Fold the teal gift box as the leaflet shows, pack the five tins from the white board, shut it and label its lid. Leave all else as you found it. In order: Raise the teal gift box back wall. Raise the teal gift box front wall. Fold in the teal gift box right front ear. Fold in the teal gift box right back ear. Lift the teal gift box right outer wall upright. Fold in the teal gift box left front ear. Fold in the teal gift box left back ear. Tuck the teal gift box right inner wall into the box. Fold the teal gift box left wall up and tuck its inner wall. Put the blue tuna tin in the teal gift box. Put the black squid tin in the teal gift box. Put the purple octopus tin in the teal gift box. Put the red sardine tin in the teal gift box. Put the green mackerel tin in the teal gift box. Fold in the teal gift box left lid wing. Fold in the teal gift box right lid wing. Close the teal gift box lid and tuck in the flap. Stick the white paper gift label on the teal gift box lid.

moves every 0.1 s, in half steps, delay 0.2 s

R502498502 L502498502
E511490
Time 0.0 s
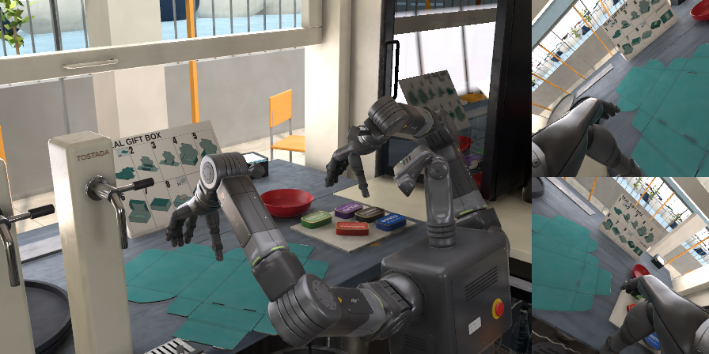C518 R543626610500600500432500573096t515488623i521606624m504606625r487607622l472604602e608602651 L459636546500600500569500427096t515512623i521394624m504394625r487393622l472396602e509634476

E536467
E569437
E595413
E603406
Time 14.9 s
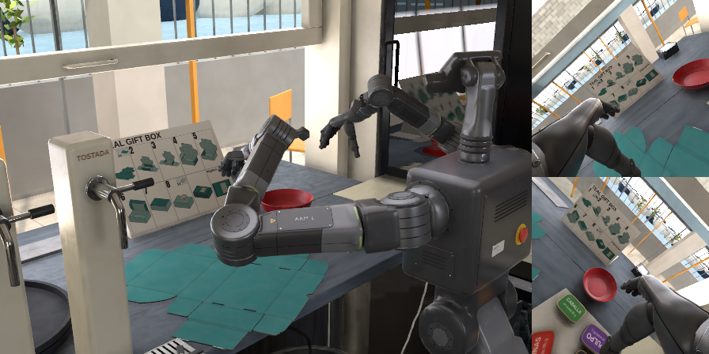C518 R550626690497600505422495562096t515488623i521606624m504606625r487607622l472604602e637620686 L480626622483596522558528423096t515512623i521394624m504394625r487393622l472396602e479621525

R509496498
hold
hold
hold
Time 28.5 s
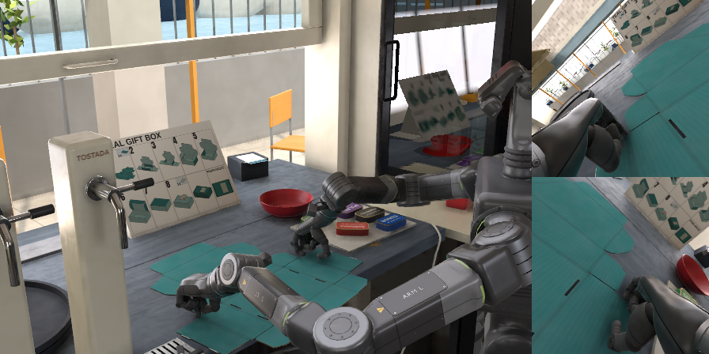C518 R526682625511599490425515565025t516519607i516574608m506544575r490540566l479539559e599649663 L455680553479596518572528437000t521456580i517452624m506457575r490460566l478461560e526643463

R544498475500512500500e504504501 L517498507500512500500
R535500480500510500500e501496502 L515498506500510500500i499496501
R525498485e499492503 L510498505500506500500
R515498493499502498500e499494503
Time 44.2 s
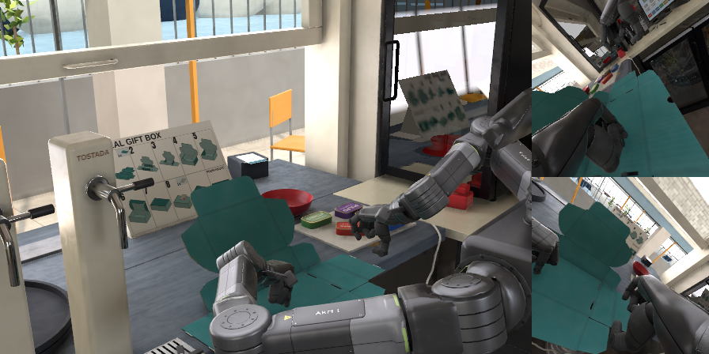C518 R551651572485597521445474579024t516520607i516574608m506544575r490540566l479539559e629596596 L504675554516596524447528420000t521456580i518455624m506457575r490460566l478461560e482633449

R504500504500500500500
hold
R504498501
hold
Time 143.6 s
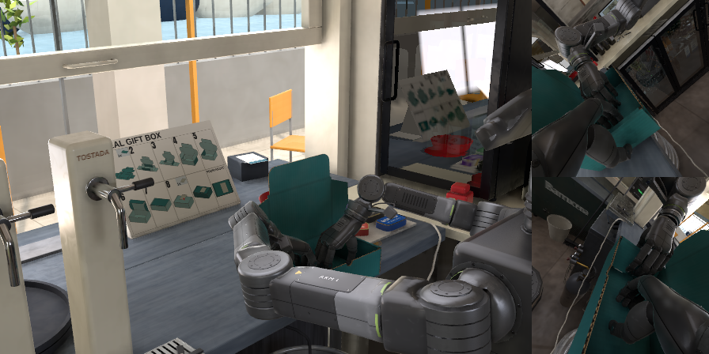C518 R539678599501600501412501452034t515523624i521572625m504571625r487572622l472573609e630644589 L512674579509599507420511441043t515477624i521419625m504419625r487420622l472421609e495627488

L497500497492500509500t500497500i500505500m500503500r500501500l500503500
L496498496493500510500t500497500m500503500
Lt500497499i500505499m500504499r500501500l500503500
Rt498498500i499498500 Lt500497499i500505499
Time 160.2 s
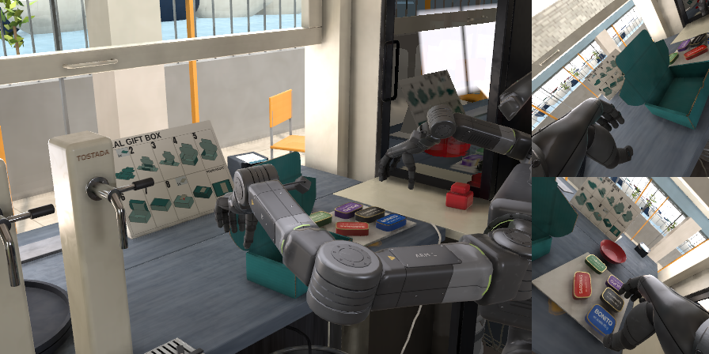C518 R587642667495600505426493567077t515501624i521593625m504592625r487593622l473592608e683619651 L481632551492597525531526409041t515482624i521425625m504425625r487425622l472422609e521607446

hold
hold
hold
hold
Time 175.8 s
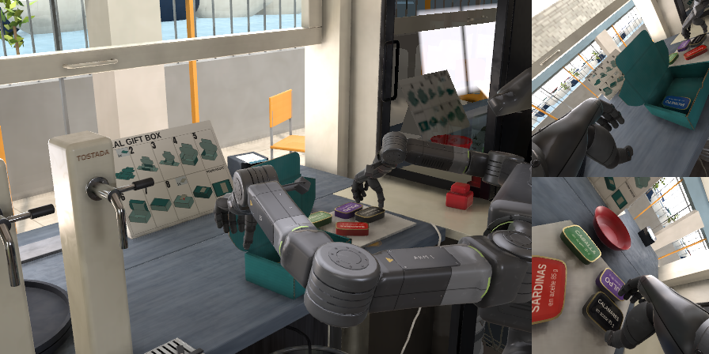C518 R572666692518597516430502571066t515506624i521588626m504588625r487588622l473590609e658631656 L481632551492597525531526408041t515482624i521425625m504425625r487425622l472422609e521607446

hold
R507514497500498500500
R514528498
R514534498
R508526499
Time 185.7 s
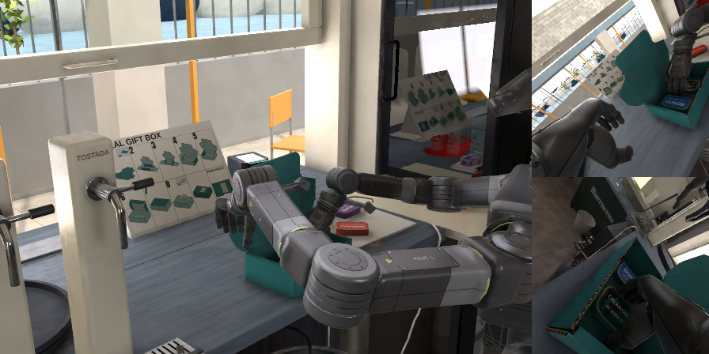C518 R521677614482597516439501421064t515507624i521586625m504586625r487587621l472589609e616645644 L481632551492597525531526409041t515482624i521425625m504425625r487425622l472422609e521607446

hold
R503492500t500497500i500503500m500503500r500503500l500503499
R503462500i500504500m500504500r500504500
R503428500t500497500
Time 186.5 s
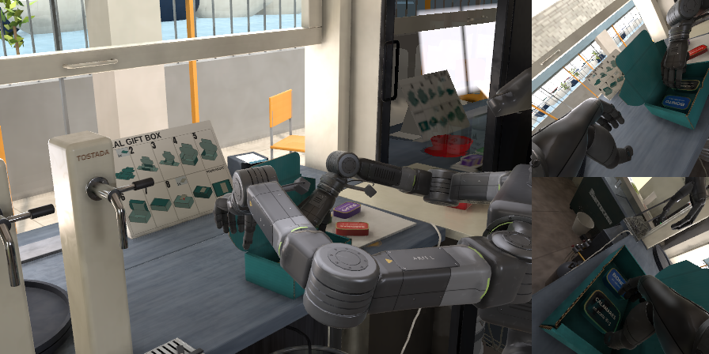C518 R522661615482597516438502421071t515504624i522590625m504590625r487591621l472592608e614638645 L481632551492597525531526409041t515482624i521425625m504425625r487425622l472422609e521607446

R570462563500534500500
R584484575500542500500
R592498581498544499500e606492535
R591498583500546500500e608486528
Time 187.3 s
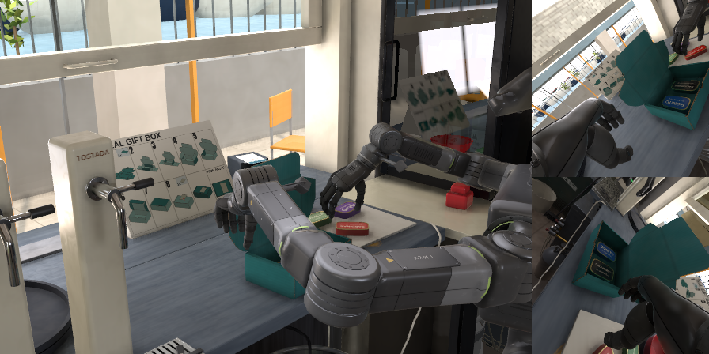C518 R549652643492597523407501464071t515504624i522590625m504590625r487591621l472592608e646632656 L481632551492597525531526409041t515482624i521425625m504425625r487425622l472422609e521607446

R523500618500562500500
R512500620501562498500
R508498619501562498500
R508500619501562498500
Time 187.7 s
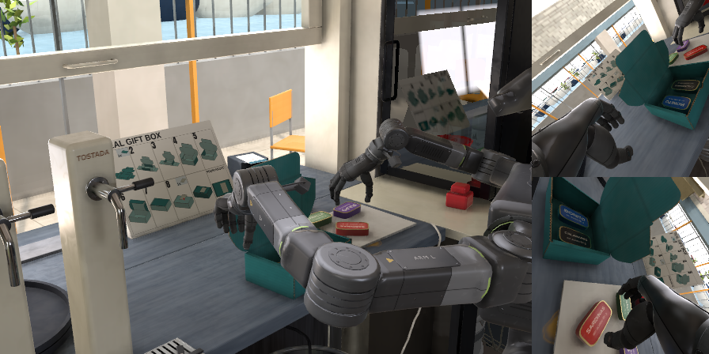C518 R555653666503597523400502504071t515504624i522590625m504590625r487591621l472592608e651630656 L481632551492597525531526408041t515482624i521425625m504425625r487425622l472422609e521607446

R508498619502564501500
R508500619502562501500
R507516606503556500500e460496498
R505536585503546500500e465502497
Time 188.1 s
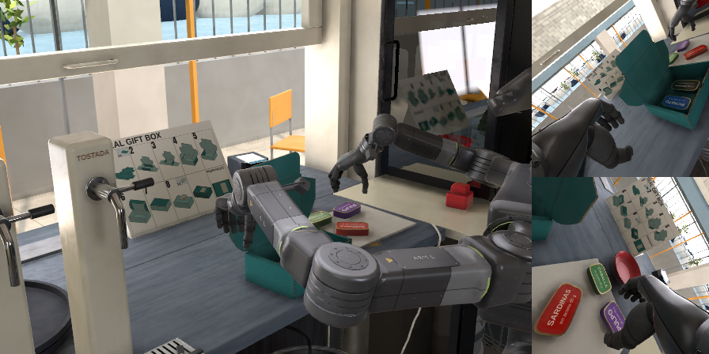C518 R557653690512597520411502546071t515504624i522590625m504590625r487591621l472592608e646630656 L481632551492597525531526408041t515482624i521425625m504425625r487425622l472422609e521607446

R501560553503528500500e481514496
R500570520
R502550501
R502520497502500501500
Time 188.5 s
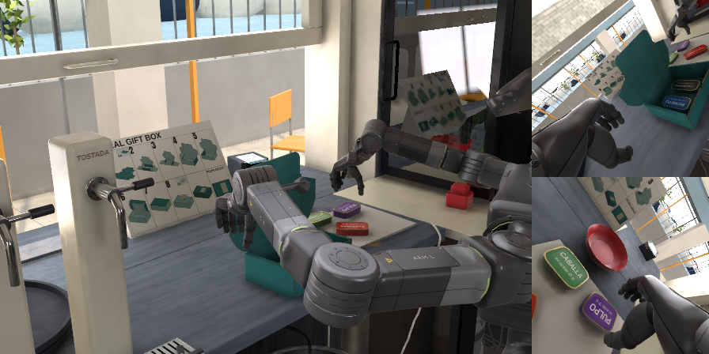C518 R557664702517597517423502564071t515504624i522590625m504590625r487591621l472592608e642632655 L481632551492597525531526408041t515482624i521425625m504425625r487425622l472422609e521607446

hold
hold
hold
hold
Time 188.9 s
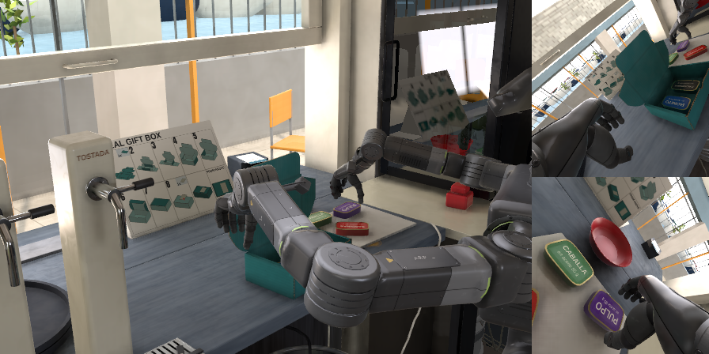C518 R557667702516597517423501564071t515504624i522590625m504590625r487591621l472592608e643633655 L481632551492597525531526409041t515482624i521425625m504425625r487425622l472422609e521607446

hold
R500496497
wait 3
R497514500500496500500
R496528502500494500500
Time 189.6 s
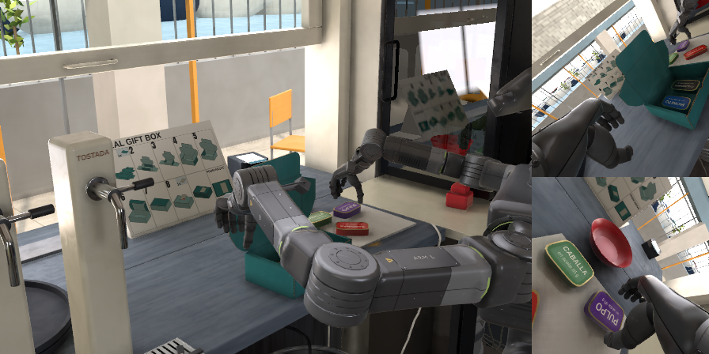C518 R557666702516597518423501564071t515504624i522590625m504590625r487591621l472592608e642633655 L481632551492597525531526408041t515482624i521425625m504425625r487425622l472422609e521607446

R498536503500494500500
R500532500500496500500
R501528498
R501524498
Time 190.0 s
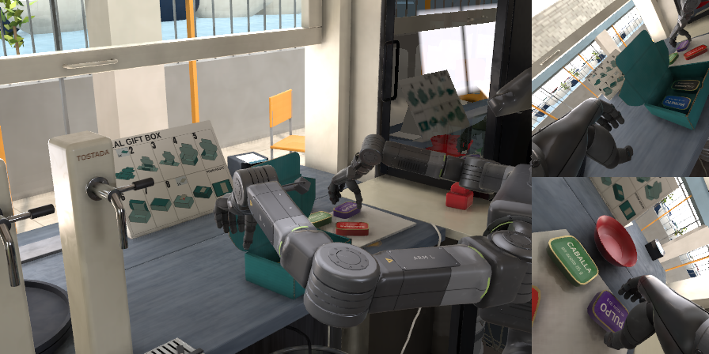C518 R556673702516597518421502561071t515504624i522590625m504590625r487591621l472592608e642635655 L481632551492597525531526408041t515482624i521425625m504425625r487425622l472422609e521607446

R501514498
hold
hold
hold
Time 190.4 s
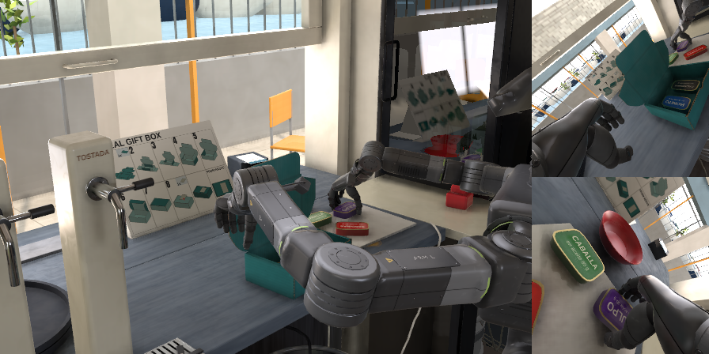C518 R556676702516597518421502561071t515504624i522590625m504590625r487591621l472592608e642637654 L481632551492597525531526408041t515482624i521425625m504425625r487425622l472422609e521607446

Rt500505500i499494500m500494500r500494500l500495501
Rt500511500i499489500m500489500r500488500l500489501
Rt500512500i500488500m500488500r500487500l500487501
Rt500511500i500488500m500488500r500488500l500489500
Rt500499500i500499500m500495500r500495500l500496500
Rt500509499i500496499m500500499r500499500
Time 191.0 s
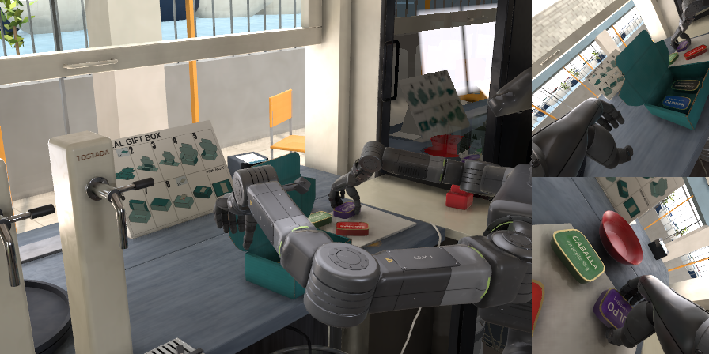C518 R556676702516597518421502561053t515512625i521581626m504580626r487579621l472580610e642637654 L481632551492597525531526408041t515482624i521425625m504425625r487425622l472422609e521607446

Rt501521497i500493499m500499499r500499500
Rt502529495i500489498m500497498r500498500
Rt501526495i500488498m500494498
R501498498t501527495i500484498m500490498l500497500
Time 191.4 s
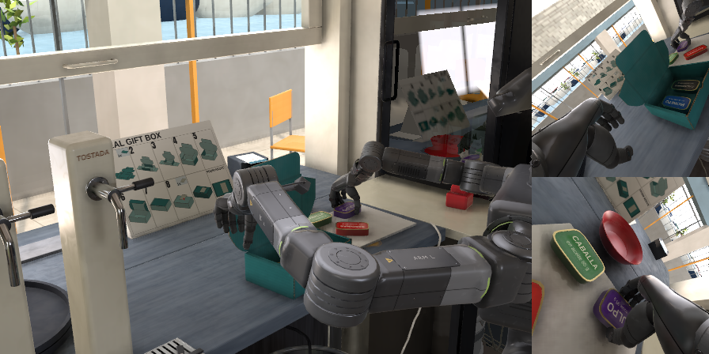C518 R556676702516597518421502561051t515513624i521580625m504580625r487578622l472577610e642637654 L481632551492597525531526408041t515482624i521425625m504425625r487425622l472422609e521607446

Rt501526495i500483498
hold
Rr501496499
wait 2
R502460497
R502424497
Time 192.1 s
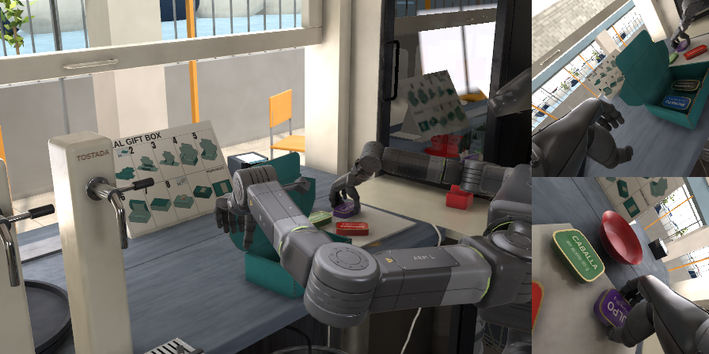C518 R556676702516597518421502561050t516514625i521580625m504579625r488578621l472574610e642637654 L481632551492597525531526408041t515482624i521425625m504425625r487425622l472422609e521607446

R501394496
R499400487500496500500
R494414456500488500500
R488438425501480498500t500527494m500492498r500497500e505478504
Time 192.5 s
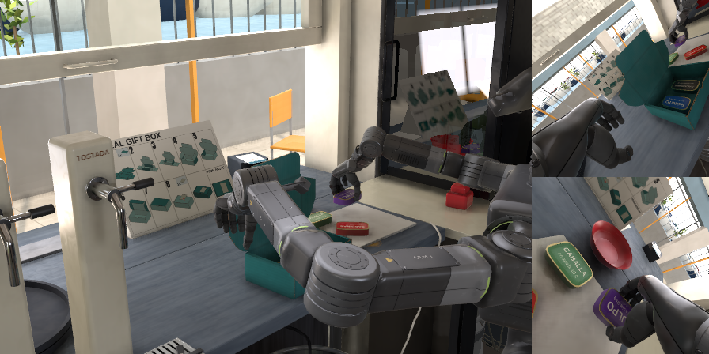C518 R556660702516597518420501560050t516514625i521579625m504579625r488577621l472574610e641631655 L481632551492597525531526408041t515482624i521425625m504425625r487425622l472422609e521607446

R483466397500474500500
R482484386500472500500
R483498379498470499500
R482498378500468500500
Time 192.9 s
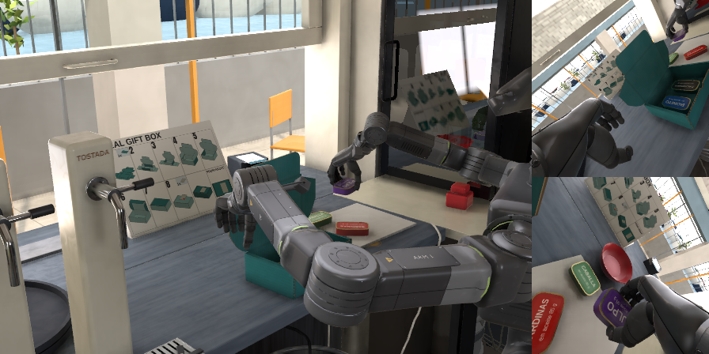C518 R553652685513597521412501547050t516514624i521579625m504579625r488578622l472574610e643629656 L481632551492597525531526408041t515482624i521425625m504425625r487425622l472422609e521606446

R481500380498468499500
R481500380498468499500
R481496380498468499500e480504498
R479498382500468500500e471500496
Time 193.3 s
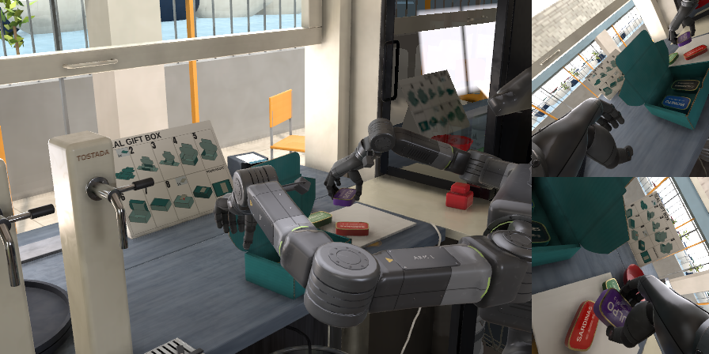C518 R549652661508597523404502527050t516514624i521579625m504579625r488578622l472574610e642631655 L481632551492597525531526408041t515482624i521425625m504425625r487425622l472422609e521606446

R473498384500466500500
R464498385497460500500
R451498390497454500500
R441498401500448500500
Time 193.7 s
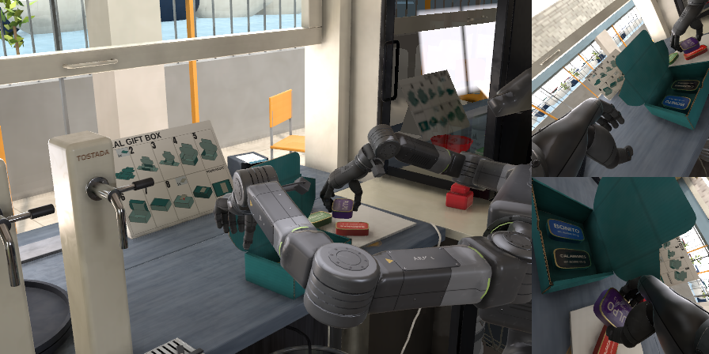C518 R544652638503597524400502503050t516514624i521579625m504579625r488578622l472574610e634632654 L481632551492597525531526409041t515482624i521425625m504425625r487425622l472422609e521607446

R431498408500444500500
R423498412500440500500
R420498415499440502500
R420500415499440502500
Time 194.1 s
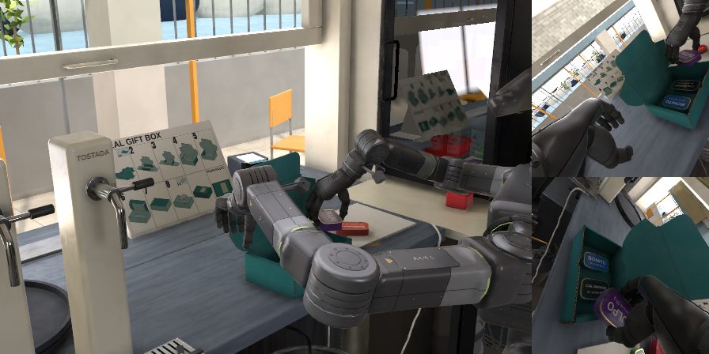C518 R530653619494597524406502466050t516514624i521579625m504579625r488578622l472574610e620634649 L481632551492597525531526408041t515482624i521425625m504425625r487425622l472422609e521607446

R420500415499440502500
R423502419499442502500t499527495i499484498m501492499r500496499
R438514436499452502500
R457528454499466502500
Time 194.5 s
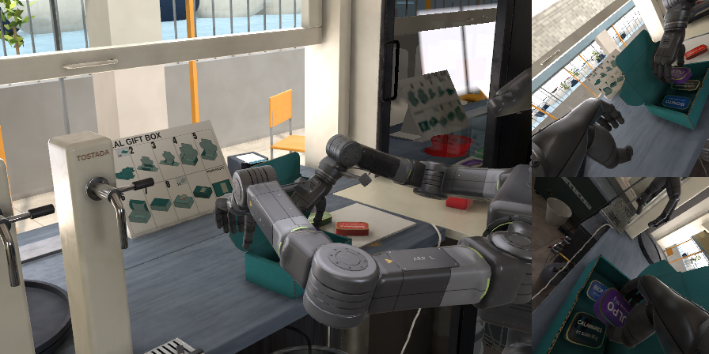C518 R513653603485597519427502432050t515514624i521579626m504579625r488578622l472574610e603633639 L480632551492597525531526409041t515482624i521425625m504425625r487425622l472422609e521607446

R479524478502482501500
R496510492
hold
R504498501499500502500
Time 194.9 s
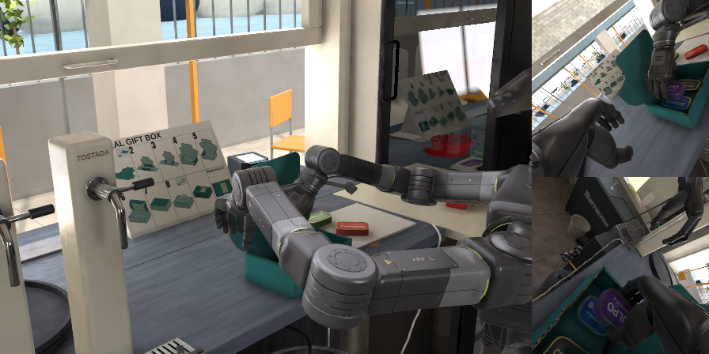C518 R507658596483597517439502421050t514513624i521579626m505579626r488578621l472574610e597635634 L480632551492597525531526409041t515482624i521425625m504425625r487425622l472422609e521607446

hold
hold
R503526502
R504554501t502528494i499485497e510522503
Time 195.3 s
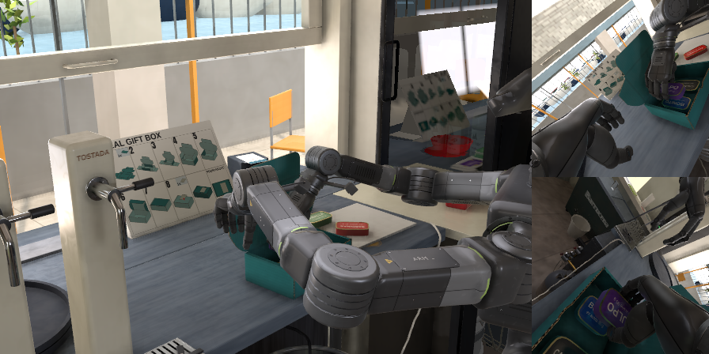C518 R507658596482597516439502421050t514513625i521579626m505579626r488578621l472574610e597635634 L481632551492597525531526409041t515482624i521425625m504425625r487425622l472422609e521607446

R504568501e512528501
R504554501e508526499
R504538501
R504524501
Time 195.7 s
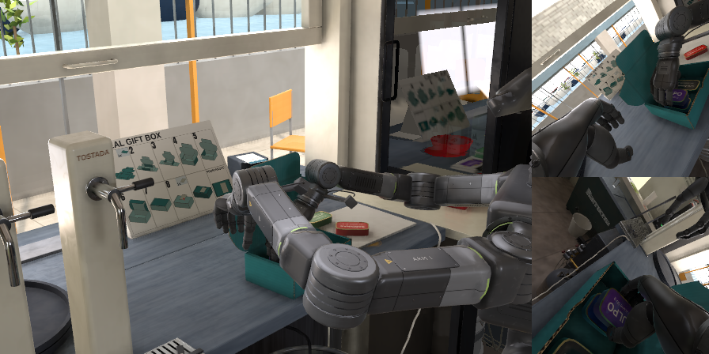C518 R507669596482597516439502421050t515513624i520579625m504579626r487578621l472574610e599640634 L480632551492597525531526409041t515482624i521425625m504425625r487425622l472422609e521607446

hold
R503502500
hold
hold
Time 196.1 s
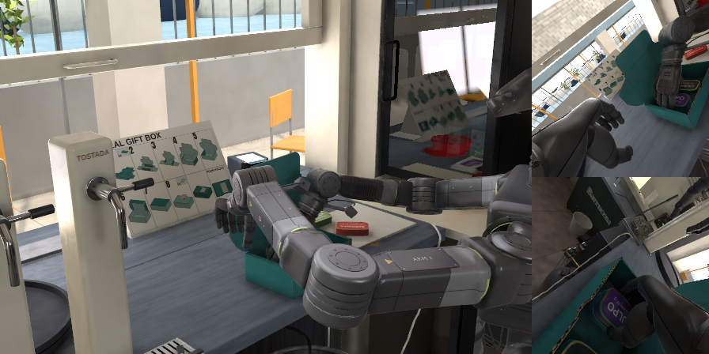C518 R507672596482597516439502421052t515512624i520580625m504579626r487578622l472574610e600642634 L480632551492597525531526409041t515482624i521425625m504425625r487425622l472422609e521607446

Rt500514498i500492499m500496499r500498500
Rt501500500i500500501m500499500r500500501
Rt500499500i500501500m500501500r500501500l500501500
Rt500499500i500502500m500502500r500502500l500502500
Rt500499500i500502500m500503500r500503499l500503500
Rt500498500i500503500m500503500r500503500l500504500
Rt500494500i500506500m500508500r500507500l500512500
Rt500495500i500505500l501509500
Rt500497500i500503500m500508499r500505500l501506500
Rl500503499
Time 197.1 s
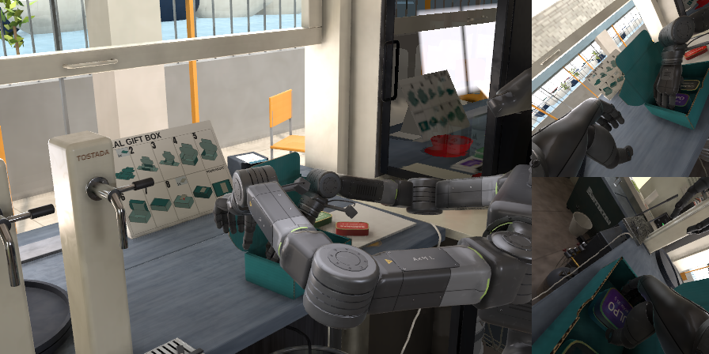C518 R507673596482597516439502421062t515508624i520585626m504584626r487584622l472584610e600642634 L481632551492597525531526409041t515482624i521425625m504425625r487425622l472422609e521607446

Rt500501500
hold
hold
R502458501t500497500i501503500m500504500r500504500l500507498
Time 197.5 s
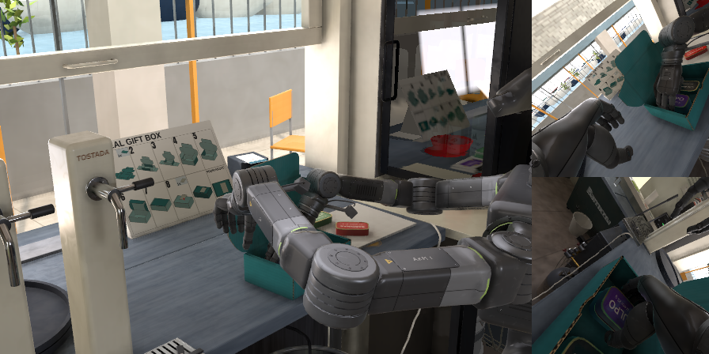C518 R507673596482597516439502421067t515506624i520587626m504589625r487587622l473586610e600642634 L481632551492597525531526409041t515482624i521425625m504425625r487425622l472422609e521607446

R503420502m499505500
R509396509500498500500m500502500
R519408521500496500500m500498500
R540436551500488500500
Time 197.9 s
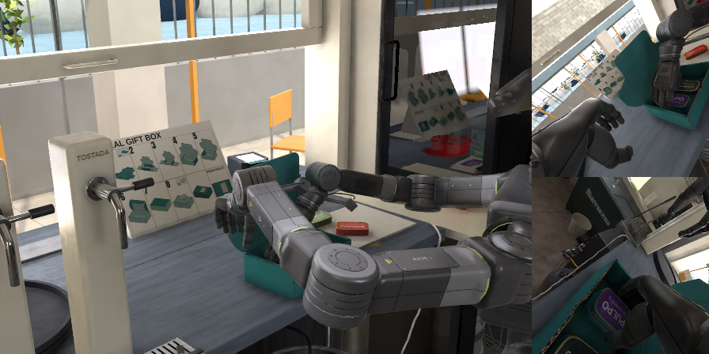C518 R507663596482597516439502421072t515504624i521589626m504593625r487590622l473591608e598636634 L480632551492597525531526409041t515482624i521425625m504425625r487425622l472422609e521607446

R562470582500480500500
R575494601500474500500
R577500605500474500500
R575500604500474500500e559496538
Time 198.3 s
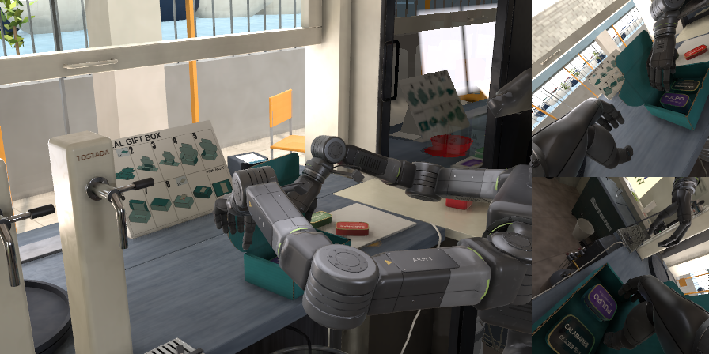C518 R515652607480597514447502415072t515504624i521590626m504591625r487591622l473592608e606634641 L480632550492596525531526409041t515482624i521425625m504425625r487425622l472422609e521607446

R575500601501474498500e555492533
R575500601500474497500e554494527
R576502599500474497500e548494522
R577500602500474500500e545492520
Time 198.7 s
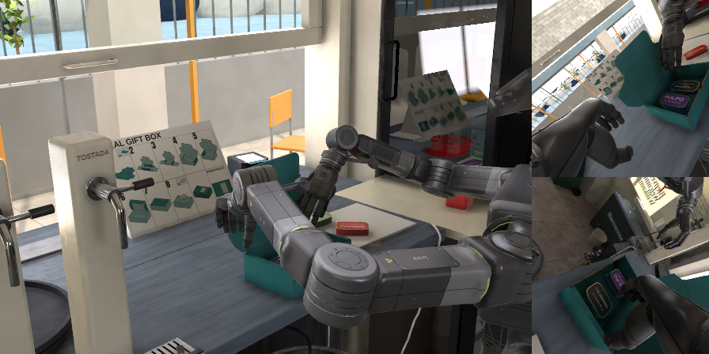C518 R529653627478597511463502407071t515504624i521590626m504591625r487591622l473592608e618633648 L481632551492597525531526409041t515482624i521425625m504425625r487425622l472422609e521607446

R575500601500474500500e535488516
R575500604500474500500e529482514
R572502599501474498500
R566516590501476498500
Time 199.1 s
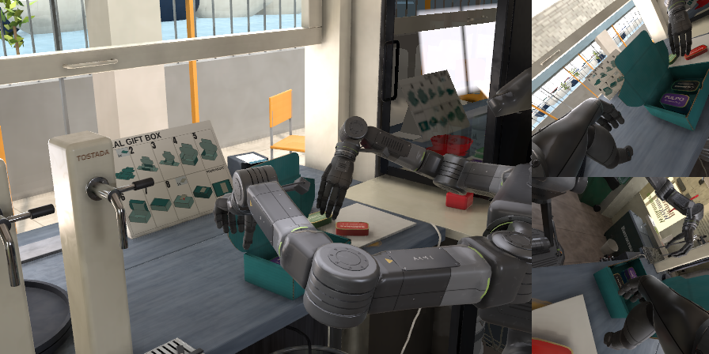C518 R544653647476597506480501402071t515504624i521590626m504591625r487591622l473592608e626631652 L481632551492597525531526409041t515482624i521425625m504425625r487425622l472422609e521607446

R554536571501480498500
R534560545501488498500
R514570518
R503552502
